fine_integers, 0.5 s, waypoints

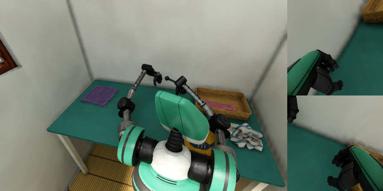R 658 70 946, 4 11 -99, 98 -18 2, 34, tips 14 23 124, 21 71 125, 4 71 126, -13 72 122, -28 74 109. L 748 266 948, 3 -1 -100, -91 40 -3, 34, tips 15 -23 125, 21 -72 126, 4 -71 126, -13 -72 122, -28 -74 109. Base. Camera -255 -27 1651, 72 31 -62, 37 -93 -4
65773,7042,94623,-23688,-19741,-1572,3370,1448,2258,12420,2100,7115,12524,432,7140,12568,-1271,7203,12184,-2775,7387,10932,74755,26563,94753,-17067,26183,-410,3358,1501,-2272,12452,2081,-7158,12561,393,-7102,12581,-1256,-7219,12166,-2794,-7436,10943,0,0,0

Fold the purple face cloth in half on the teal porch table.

65712,7154,94684,-23713,-19756,-1563,3371,1454,2225,12425,2098,7089,12503,434,7182,12544,-1274,7266,12187,-2770,7371,10932,74694,26666,94792,-17068,26188,-455,3360,1524,-2260,12481,2079,-7177,12564,394,-7095,12584,-1258,-7280,12162,-2789,-7419,10942,-1514,12957,1732
